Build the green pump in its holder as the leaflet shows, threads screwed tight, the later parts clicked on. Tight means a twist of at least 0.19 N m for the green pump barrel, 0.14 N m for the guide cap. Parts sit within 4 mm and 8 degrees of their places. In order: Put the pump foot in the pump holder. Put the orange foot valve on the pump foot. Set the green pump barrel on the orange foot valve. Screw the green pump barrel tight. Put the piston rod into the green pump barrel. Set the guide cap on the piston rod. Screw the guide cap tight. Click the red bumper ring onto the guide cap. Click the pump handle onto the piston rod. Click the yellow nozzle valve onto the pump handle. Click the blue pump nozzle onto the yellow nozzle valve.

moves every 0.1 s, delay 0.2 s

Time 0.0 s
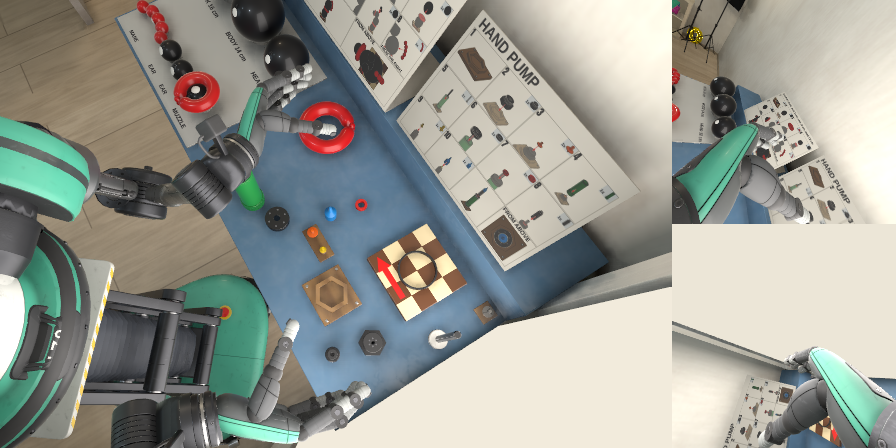C572 R494637250566503575571532437096t515488623i521606624m504606625r487607622l472604602e411692187 L490644347593519531533491406096t515512623i521394624m504394625r487393622l472396602e404698330

hold
Lm500502500
Li498500500m500519499r500511501l500502501
Li496500500m500544485r500542494l502524507
Li495500500m502554462r502563467l506554496
Lm502540457r503549448l507560468
Li498500500m502516470l505537455
Lr501503481l501510466
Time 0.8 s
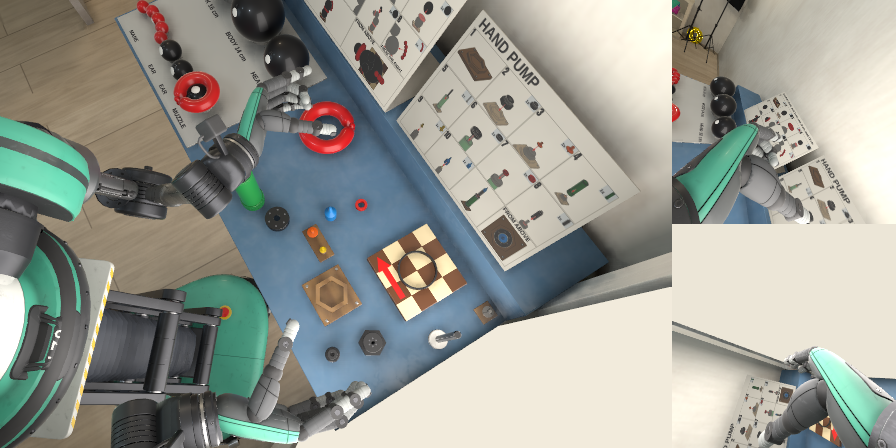C572 R494637250566503575571532437096t515488623i521606624m504606625r487607622l472604602e411692187 L490644347593519531533491406075t515512623i517395624m505448598r489451601l476439605e404698330

Lm500501494l500500486
Lm500500496r500500498l500498495
L501499500m500500497r500499496l500499497
L503498499502501498500
L508495498504502496500r500500498
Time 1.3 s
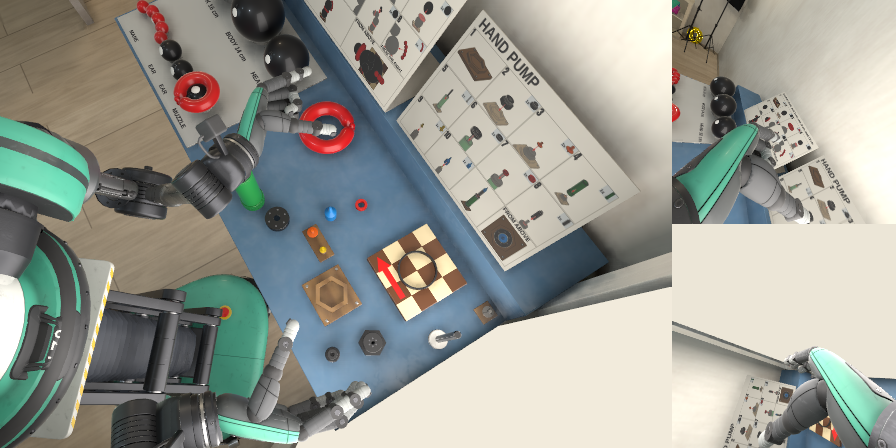C572 R494637250566503575571532437096t515488623i521606624m504606625r487607622l472604602e411692187 L490644347593519531533491406072t515512623i515394624m506456575r490460569l479461561e404698330

L514493496506503494500r500500499
L521490492508505491500e502499504
L526489488511508489500e500499506
L530488483513511488500e500498509
L533489477514514487500e500496512
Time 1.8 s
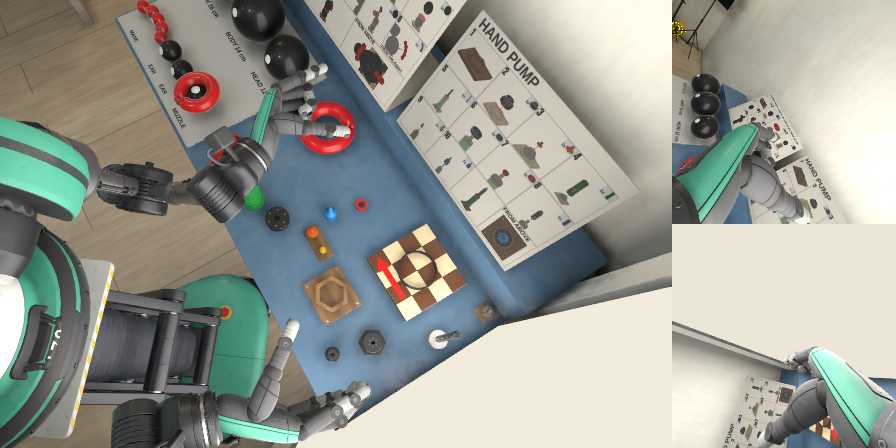C572 R494637250566503575571532437096t515488623i521606624m504606625r487607622l472604602e411692187 L499640344597504525525499403072t515512623i515394624m506456575r490460566l478461560e405698332

L536493470514518486500e500496513
L537499463515522487500e499495514
L537508456515526489500e499495515
L535517451515530492500e499494516
L532529448514533496500e500494517
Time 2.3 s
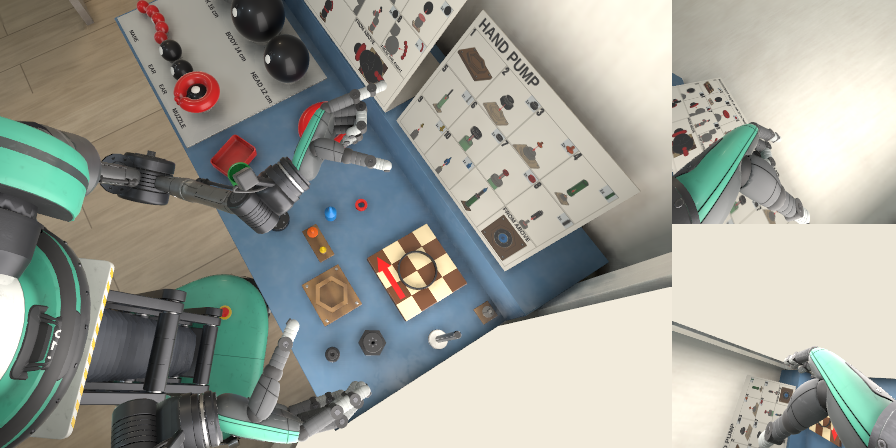C572 R494637250566503575571532437096t515488623i521606624m504606625r487607622l472604602e411692187 L517637326597480491495522403072t515512623i515394624m506456575r490460566l478461560e406695338

L526541448512534501500e500493517
L520551451511535506500e500493516
L513559456510534510500
L506566464508533514500
L499569472506530518500
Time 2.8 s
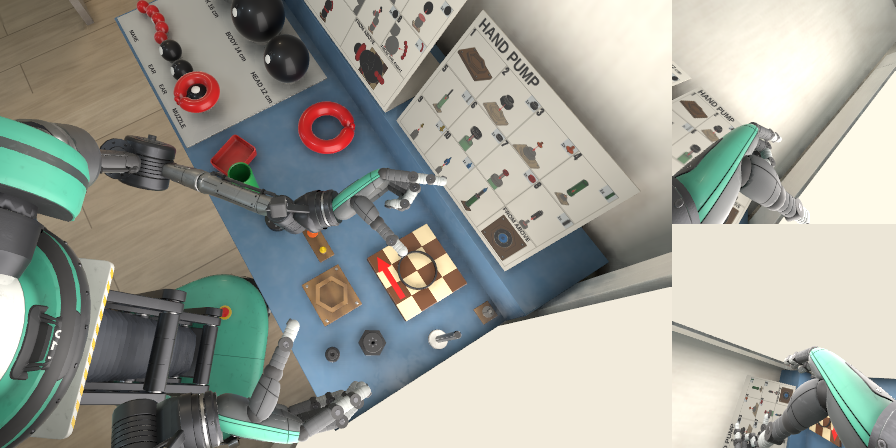C572 R494637250566503575571532437096t515488623i521606624m504606625r487607622l472604602e411692187 L530658299575490435443538428071t515512623i515394624m506456575r490460566l478461560e406693345

L494569480506527520500
L489567487505524521500e501492514
L486562494504521522500e502491515
L484556499504517521500e502492514
L484547502504513519500e501494510
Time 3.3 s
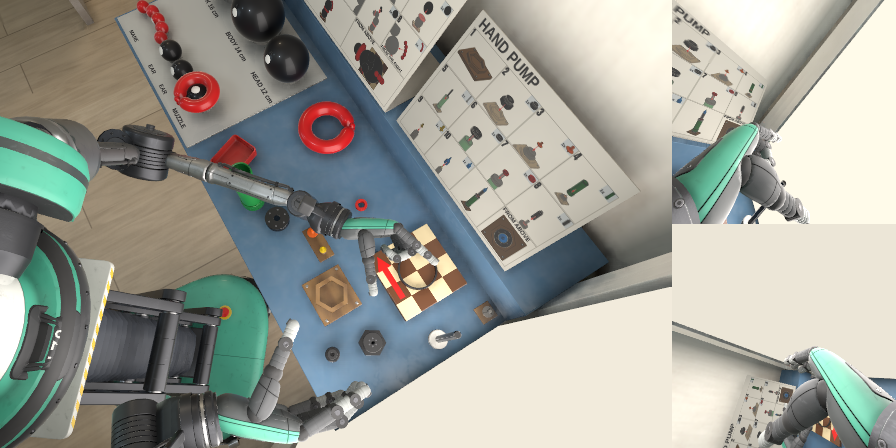C572 R494637250566503575571532437096t515488623i521606624m504606625r487607622l472604602e411692187 L525693287537515408408516465071t515512623i515394624m506456575r490460566l478461560e406690350

L485538503503510516500e501495507
L488528503502508513500e501496506
L491519502502505509500e501497504
L495509501e501498502
L498502501501501501500e500499501
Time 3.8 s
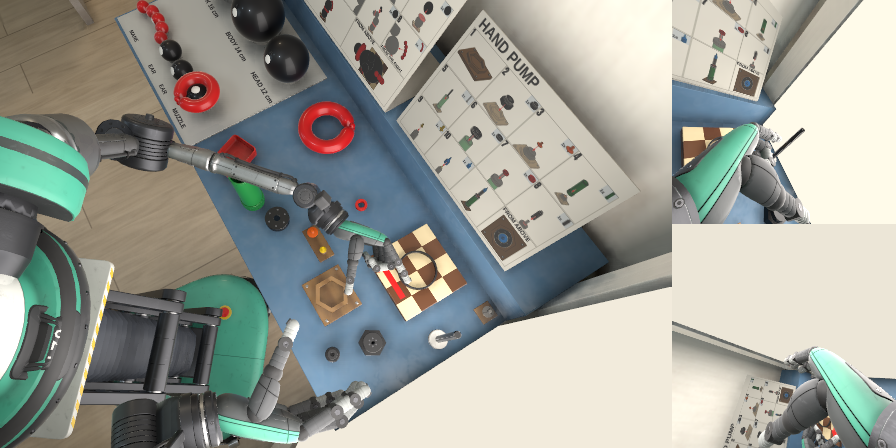C572 R494637250566503575571532437096t515488623i521606624m504606625r487607622l472604602e411692187 L517712288516526405402492482071t515512623i515394624m506456575r490460566l478461560e406688353

Le501500501
hold
hold
hold
R494513500502501504500 L500503494505501502500t500498501i500502501
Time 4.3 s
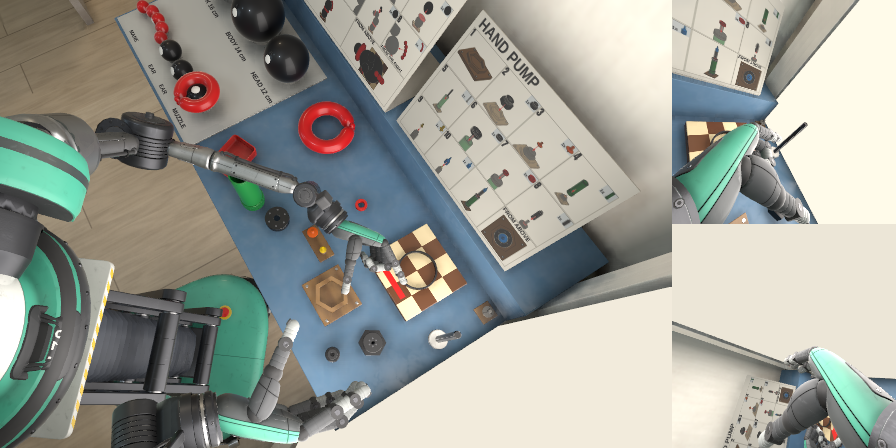C572 R494637250566503575571532437096t515488623i521606624m504606625r487607622l472604602e411692187 L517713289515527405402491483071t515512623i515394624m506456575r490460566l478461560e406688353

R489528499504502509500 L500508488511501504500t500493502i500507502
R487540497505503512500e471511499 L500510484516502505500t500488501i500512501
R487545495505503513500e469509496 L499512482518502504500t500489501i500509501
R488548494504504514500e468508496 L499513480519501504500t500494501i500505501m500500499r500500499l501500499
R488548492504505514500e469507498 L498515479520500503500t500504499i500498499m500500499r500501500l501500500
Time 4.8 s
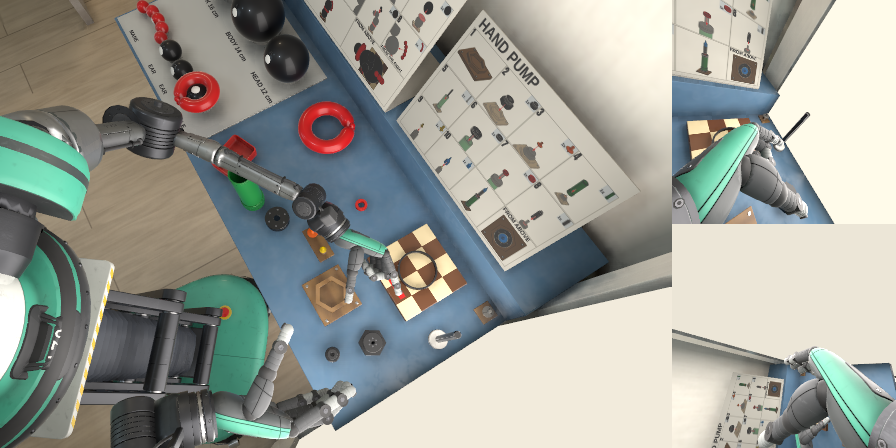C572 R490651249568509573562546437096t515488623i521606624m504606625r487607622l472604602e400696187 L517717283510545411402489483054t515501625i515407626m506456575r490460566l478461560e413683358

R488547490503506514500e470505498 L499515480520499502500t500501499i500501499m500501500r500501500
R486546488503507514500e470504497 L499517481520499501500i500500499m500500501r499500500
R484544487501507513500e471501496 L500517481520499500500t500496500i500502500r500499500
R483544486500507513500e471500494 L501518482521498500500t500489501i500511501m500500499r500499499l500500499
R482543485499506512500e472498493 L501519483520498499500t500498500i500501500m500500499r501500500
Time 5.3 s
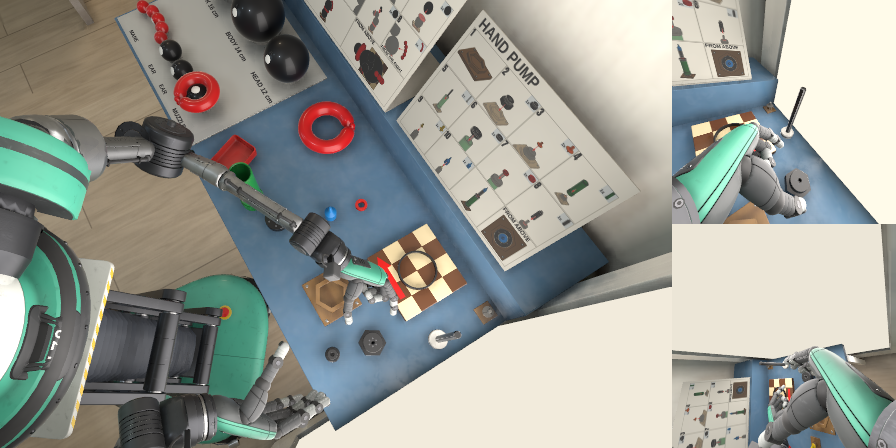C572 R484674244571520567544561435096t515488623i521606624m504606625r487607622l472604602e387698186 L516726274508570429403491479053t515501624i515407626m506457574r490460566l479461560e416687349

R481542483498505512500e473497492 L502518485518497498500t500492500i500506500m500500499r500500499
R478540482495503512500e476495488 L501515489514498499500t500503499i500495499m500500501r500500501
R476538482492501511500e478493485 L501509492509499499500t500503500l500500501
R475537482490500510500e480491484 L501505496505499499500
R475536482490500511500e481490484 L500504498
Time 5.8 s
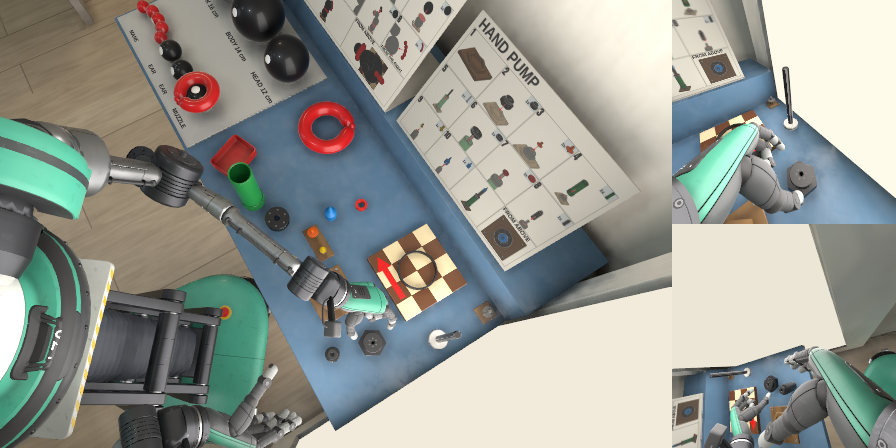C572 R473698234570540559524564427096t515488623i521606624m504606625r487607622l472604602e370696179 L517736267511588454403499474047t515496624i515410625m506457574r490460566l479461559e420692335

R473534480490499511500e482488483
R473532479490499510500e483487483
R476527482491499509500
R482520486493500507500
R490511492496500504500 L500500500
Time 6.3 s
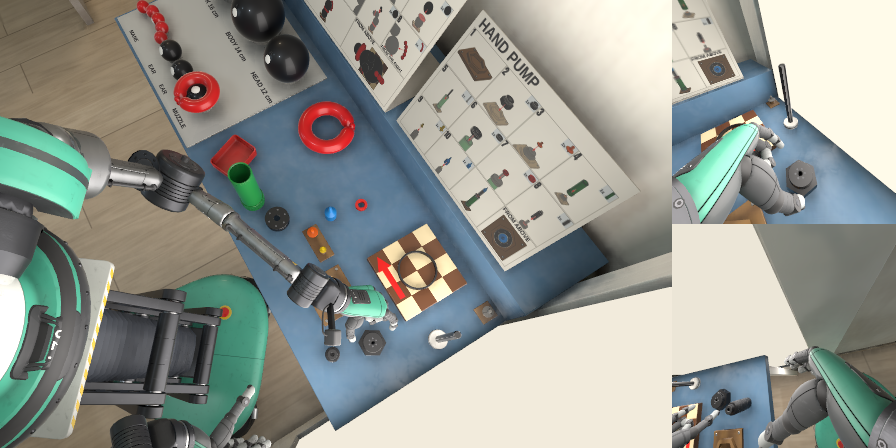C572 R459716224560561551515554417096t515488623i521606624m504606625r487607622l472604602e361690171 L517737267512589456404500474050t515498625i515409625m506457575r490460567l479461560e420692334

hold
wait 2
R500500500
L500501499t500499500i500504500
L500507496t500496500i500506500
L501513493499500500500i500506500
